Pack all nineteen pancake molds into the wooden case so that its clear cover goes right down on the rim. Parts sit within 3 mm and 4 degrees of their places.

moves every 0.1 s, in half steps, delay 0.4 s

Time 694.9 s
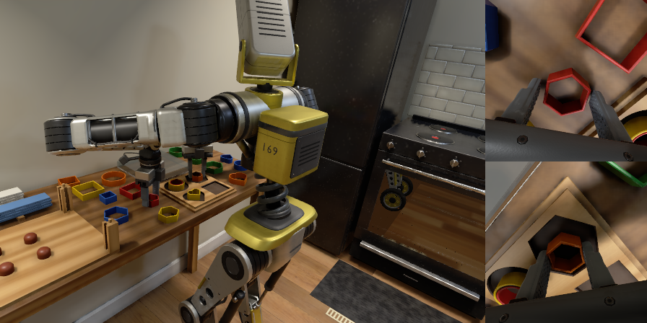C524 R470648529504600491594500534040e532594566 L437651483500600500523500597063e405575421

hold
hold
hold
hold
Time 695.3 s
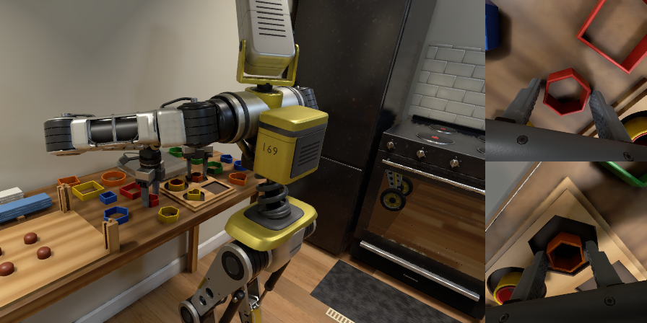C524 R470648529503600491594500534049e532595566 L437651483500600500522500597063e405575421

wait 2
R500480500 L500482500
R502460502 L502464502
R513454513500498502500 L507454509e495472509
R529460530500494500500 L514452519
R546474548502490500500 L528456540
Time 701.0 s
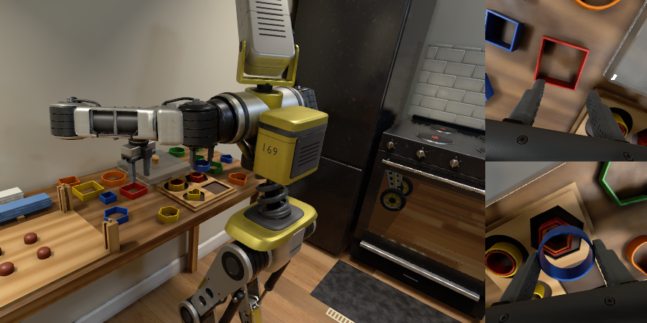C524 R472636528500600500579500562066e533589569 L422639496500600500551500586053e405568429

R462510461 L459510472500510500500
R480506480 L479506486
R495502492 L493502495
hold
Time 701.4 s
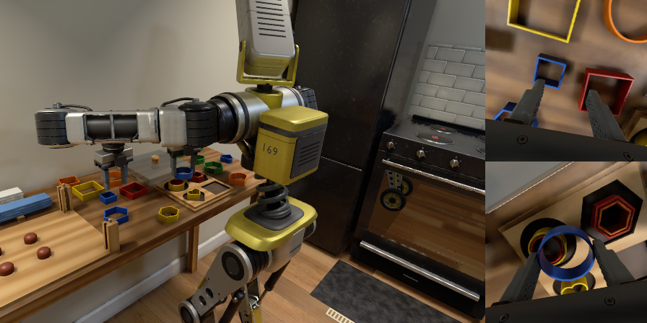C524 R457639513501600500581499559066e515592559 L405642485500600500562500579053e405568416

hold
R500506502 L500512502498502500500
R500512502 L502524502
R500522502 L502530500500502500500e499504510
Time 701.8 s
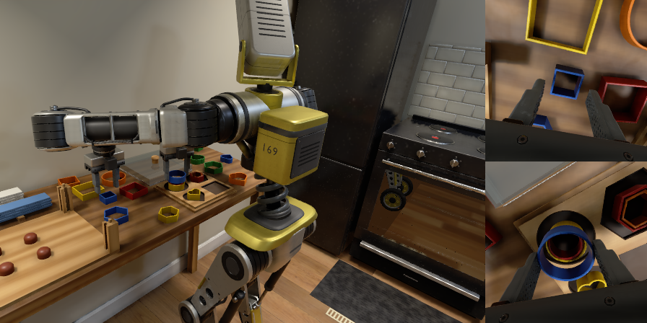C524 R453640509500600500581500558066e509592555 L401643482500600500564500577053e405569412

R500528502 L500528500e500506504
R500530500 L500522500e501508506
R500528500 L500518500
R500518500502500502500
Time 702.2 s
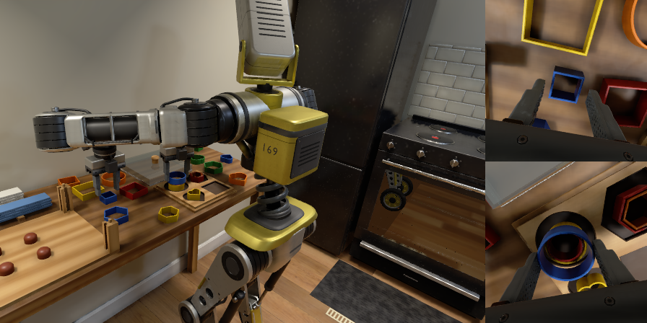C524 R453642510500600500581500558066e510593554 L402646482500600499565500576053e405570413

hold
R500500500500500500500 L502500500
R500500500500500500510 L502500500500500500482
R500500500500500500508
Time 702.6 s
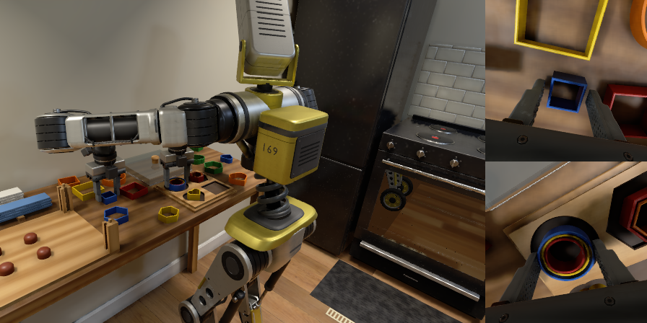C524 R453648510500600500581500558066e511595554 L401651482500600500565500576053e405571414

hold
hold
hold
hold
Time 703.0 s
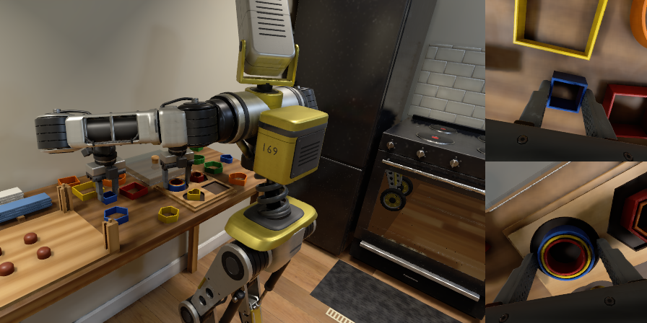C524 R453648510500600501581500558076e511595554 L402651482500600500565500576039e405571414

R500478500 L500484500
R500460504500502500500 L500466500
R500456524498512498500 L508458503
R502462550496526496500e520490522 L521458508
R503472574494544497500e535496529 L542462516
R506484586494560497500 L560468523
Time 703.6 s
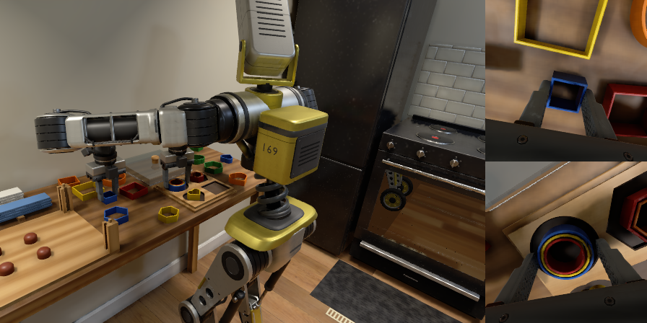C524 R454646510500600501581500558074e511594554 L402650482500600500565500576039e405571414

R504490592492566497500 L575476527
R504494594490568499488 L581482531
R503498596490568501500 L583488533
R504500594492568501500 L585494531e499496552
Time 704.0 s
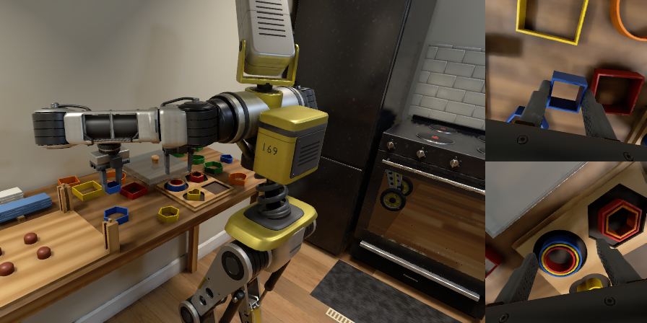C524 R454639517501600498589500546074e515592559 L405642483500600500565500576039e405567414

R504500594492568501500 L583496531e501498556
R502502594492568503500 L583496531
R502502594492568505500 L585498531
R502504594493566507500 L585500531500498500500
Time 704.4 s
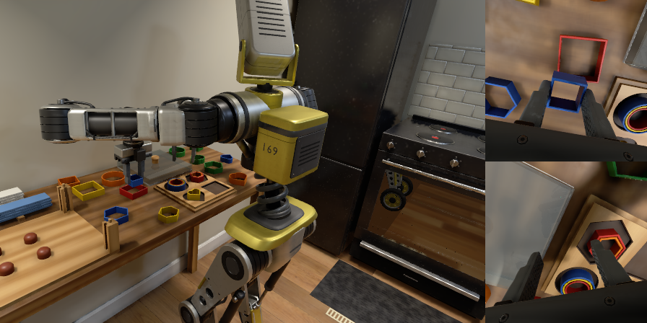C524 R455636541499599490600500491062e525591565 L424636490499600500565501576039e404567422

R502506594495566507500 L583502531
R504506594495568507500 L583504531
R504506594495568509500 L583506531e529510574
R503506596497566508500 L583506533e533508573
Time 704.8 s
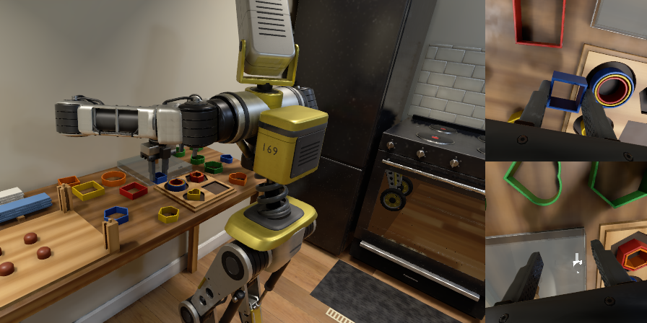C524 R456637561490599486581500442062e533591568 L443636496499600500565501576039e406568436

R503508596499566508500 L583506533e541510575
R502510594501568510500 L583508529500500498500
R504512594501568510500 L577510527
R504512590501564510500 L571510526
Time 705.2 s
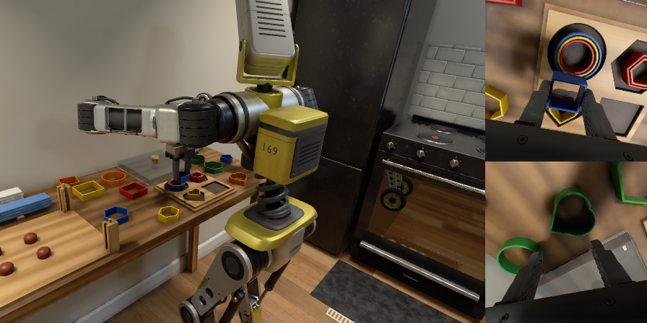C524 R457638582478597489541499409062e539591570 L461636503499600500564501576039e411571453

R501510576503554508500 L558510521
R501510558505542506500 L544508516
R501506532502524502500 L523504508
hold
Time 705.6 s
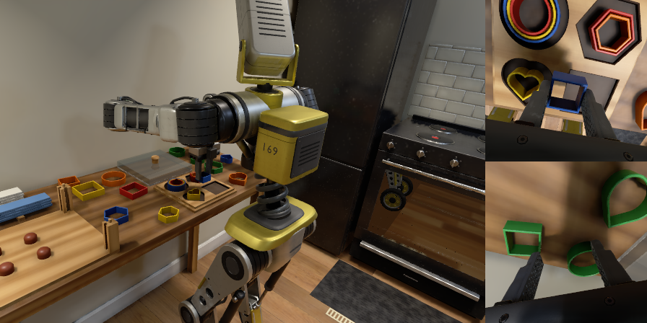C524 R458640604469595502491499400062e540591570 L480638510500600499564501576039e421574468

hold
hold
R500510498502500500500 L500506500
R498522498 L500514500
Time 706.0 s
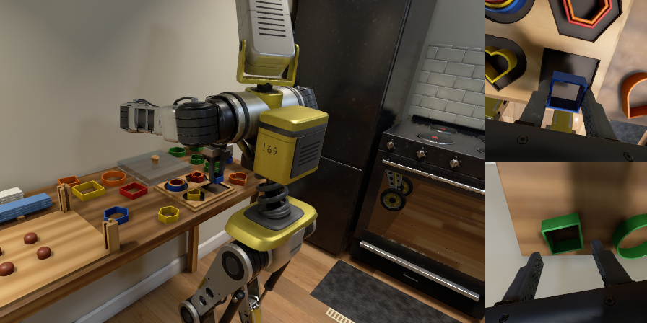C524 R459642617468594514460499409062e537590570 L489640513500600499564501576039e429577475

R498528498 L500522500500498500500
R500528498 L500528500
R500524498 L500532500
R500518500 L500528500
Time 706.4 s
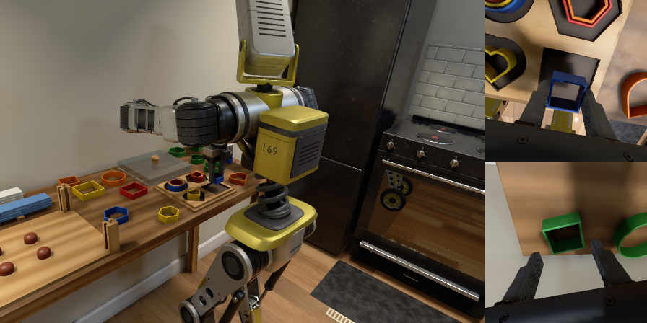C524 R459642617468594514459500409062e537590570 L489640513500600500564500576039e428577475

L500516500
R500502500 L500506500
hold
R500500500500500500482 L498500500500500500510
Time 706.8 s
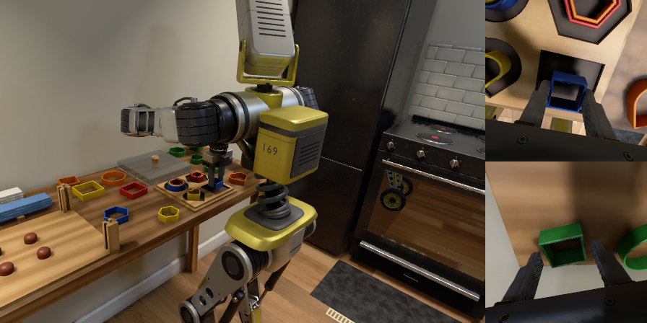C524 R458649616468594515459500409062e536592569 L489646513500600499564500577039e429580475

L498500500500500500509
hold
hold
hold
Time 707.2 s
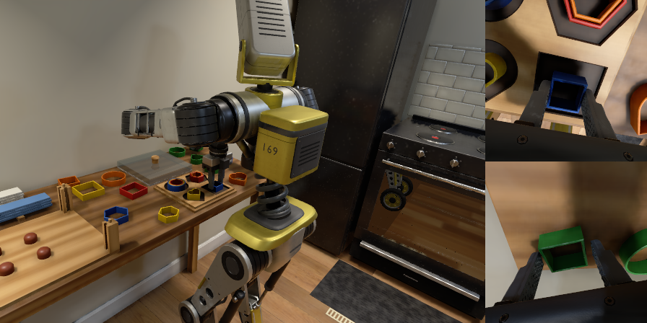C524 R458650616468594515459500409062e536593568 L489648513500600500564500577039e430581474

hold
R500478500 L500484500
R502458498500498500500e509494505 L500468498
R506452479500488500500 L497460492
R512456457500474500500 L491462485500500498500e483474491
R519464438500456500500 L477468466498498496500
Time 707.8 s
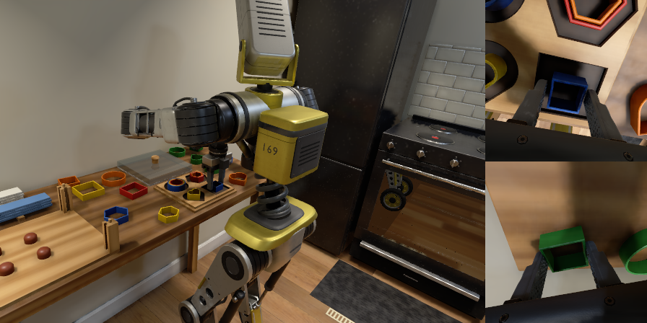C524 R458650616468594515459500409048e536593569 L489648513500600500564500577048e429581474

R523476424498440500500 L467476449495496494500
R525484415498432500500 L458486437493496493500
R525488415500432500500 L454492432491494491500
R525492415500432500500 L453498428491494491500
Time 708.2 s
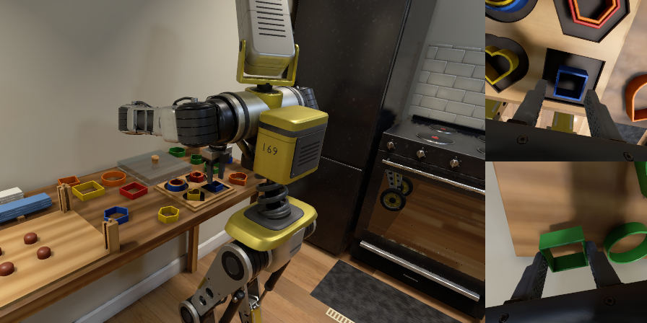C524 R460640612467593512468501405048e541592570 L488641511500600500564500577048e427577473

R526494413498430500500 L453502428493494491524
R526496413498430500500 L453506428493494491500
R526498413500432498500 L453508428493496491500e469492404
R527500415500432498500 L454512430493496491500
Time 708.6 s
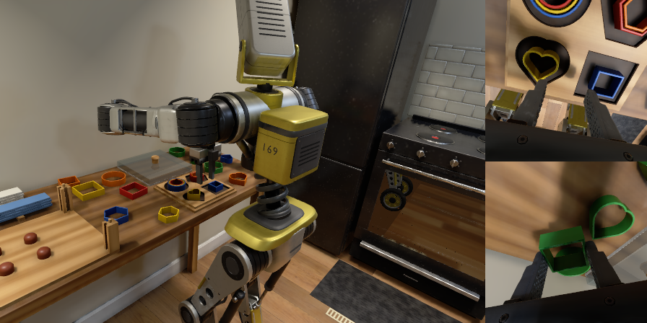C524 R465636594465593496516501401048e552592571 L479637498506600495561500579048e416575460

R527500415498432500500 L454512430491494491500
R527502415498432500500 L458514433493494491500
R527502415500432500500 L463514441495496492500
R527502415500434500500 L470514455495496494500
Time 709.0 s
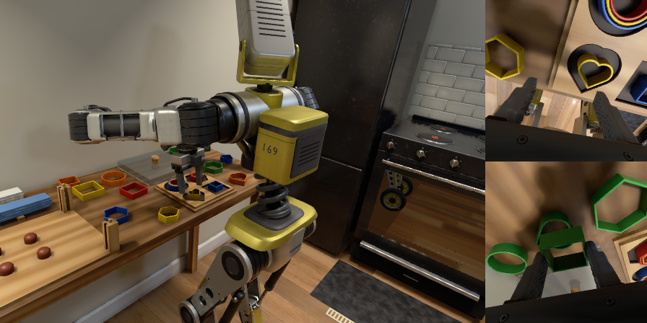C524 R470635575472594479563501423048e556592571 L469638482514599491558499582072e407575440

R527504417498434500500 L477512466496498496500
R527504417498432498500 L488508481
R527504417500432498500 L497504494498500498500
R527506417500434500500 L500500500
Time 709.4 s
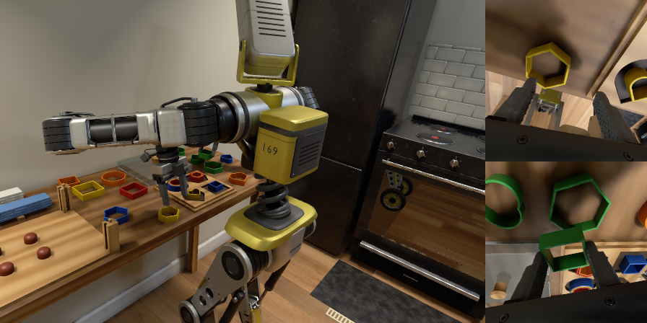C524 R476635556487594467594501465048e555593571 L459641468521597487554499584072e405574418

R527508419500434500500
R525508419500434500500e453502492
R523510422498436500500e447488497
R522510432498444500500e449484496
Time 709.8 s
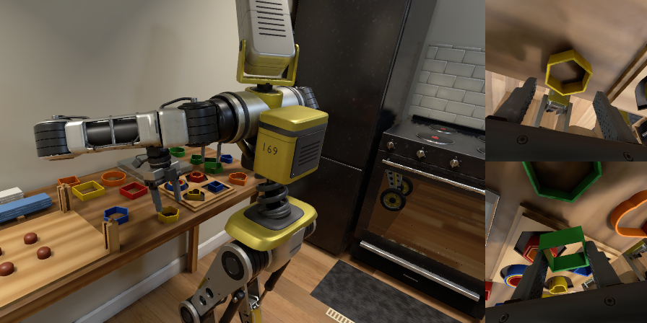C524 R482636537505594465599500516048e549595570 L456642463524596485553500584072e406574411

R517508448500456500500
R509504471500476500500
hold
hold
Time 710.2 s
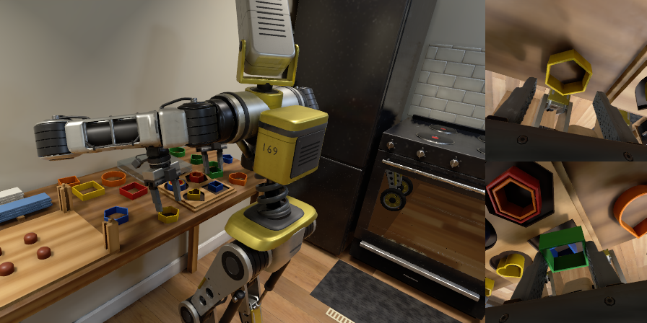C524 R488638520522594472578501562048e539595568 L456642463524596485553500584072e406574411

hold
R498508502506502499500e494494501 L500512500500498502500
R496514504512502501500e486488501 L500524500
R498512502510500501500e488486503 L500522500
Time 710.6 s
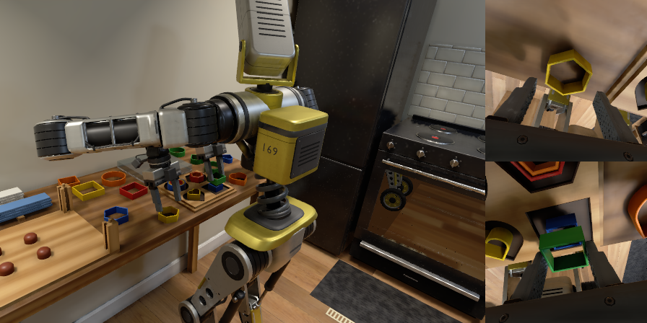C524 R490639512527594477563501577048e534595567 L456642463524596485553500584072e406574412

R500510500e494490503 L500516500
R500518500 L500514500
R500528500 L500516500
R500526500 L500516500
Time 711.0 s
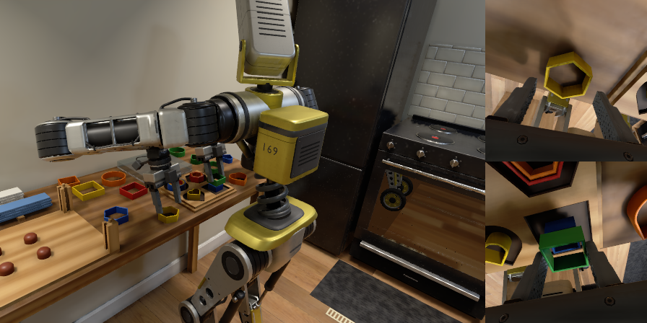C524 R490641513527594481564497577048e532593567 L456645463523596485553500585072e406575412

R500520502 L500514500
R500512500 L500508500
R500504500
hold
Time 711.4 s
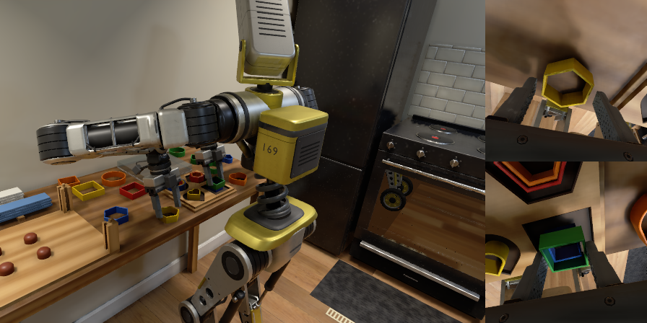C524 R490645513527595483564496577048e532593567 L456648463523596485553500585072e406577412

R500504500500502500510 L500500500500500500482
R500504500500502500509
R500502500502500500500
hold
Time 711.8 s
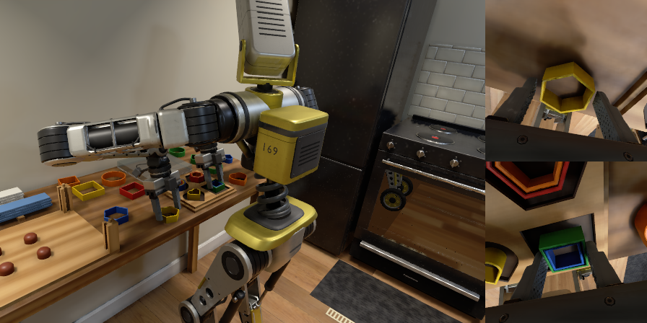C524 R490647513527595482564496577048e532594567 L456650463523596485553500585072e406577413

hold
hold
R500478500 L500482500
R500460504 L500464502
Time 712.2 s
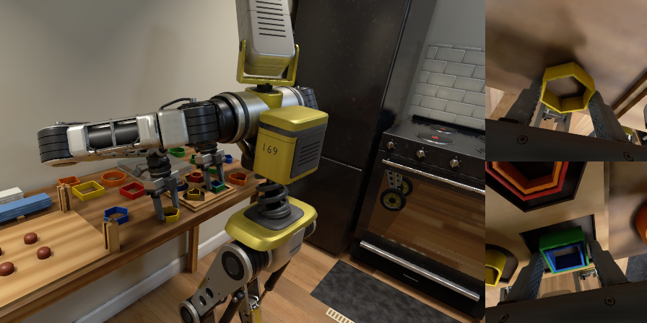C524 R490648513527595482564496577057e532594566 L456650463523596485553500585058e406578413

R502456522500502502500 L501454510500498500500
R504462544502506504500 L504452524e492476523
R504472568505512508500 L510460547500492500500
R506484588509516511500 L514468571500488500500
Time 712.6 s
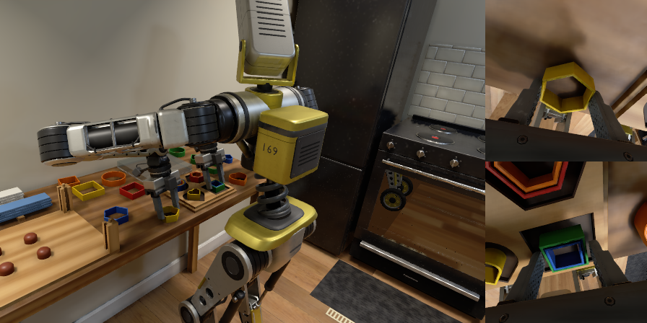C524 R490647513527595483564496577057e532594567 L456650463523596485553500585058e406577412

R509492598511520511500 L518476585500486498500
R509498600511520511509 L518484591500484498500
R507502600511520513500 L518492591500484500500
R507504600511520513500 L518496593502484500500
